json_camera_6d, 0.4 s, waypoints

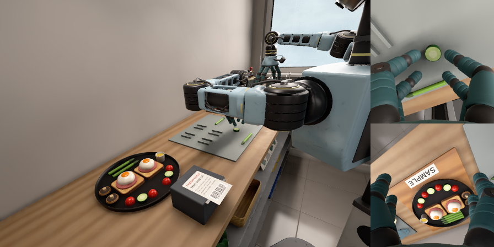R 480 -248 986, 9 92 39, -93 21 -29, 112, tips 19 -66 131, 19 66 131, -19 66 131, -19 -66 131. L 264 -10 876, 8 92 38, 92 -21 32, 32, tips 19 24 131, 19 -24 131, -19 -24 131, -19 24 131. Base. Camera 418, -8 -92 -39
{"right": {"position": [0.480, -0.248, 0.986], "rotation": [0.353, 0.338, -0.873, -0.932, 0.212, -0.294], "gripper": 0.112, "thumb": [0.019, -0.066, 0.131], "index": [0.019, 0.066, 0.131], "middle": [-0.019, 0.066, 0.131], "ring": [-0.019, -0.066, 0.131]}, "left": {"position": [0.264, -0.010, 0.876], "rotation": [-0.375, -0.329, 0.866, 0.924, -0.211, 0.320], "gripper": 0.032, "thumb": [0.019, 0.024, 0.131], "index": [0.019, -0.024, 0.131], "middle": [-0.019, -0.024, 0.131], "ring": [-0.019, 0.024, 0.131]}, "base": [0.000, 0.000, 0.000]}

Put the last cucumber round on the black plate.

{"right": {"position": [0.479, -0.248, 0.986], "rotation": [0.353, 0.339, -0.872, -0.932, 0.213, -0.294], "gripper": 0.112, "thumb": [0.019, -0.066, 0.131], "index": [0.019, 0.066, 0.131], "middle": [-0.019, 0.066, 0.131], "ring": [-0.019, -0.066, 0.131]}, "left": {"position": [0.266, -0.012, 0.880], "rotation": [-0.387, -0.337, 0.858, 0.918, -0.222, 0.327], "gripper": 0.032, "thumb": [0.019, 0.024, 0.130], "index": [0.019, -0.024, 0.131], "middle": [-0.019, -0.023, 0.131], "ring": [-0.019, 0.024, 0.131]}, "base": [0.000, 0.000, 0.000]}
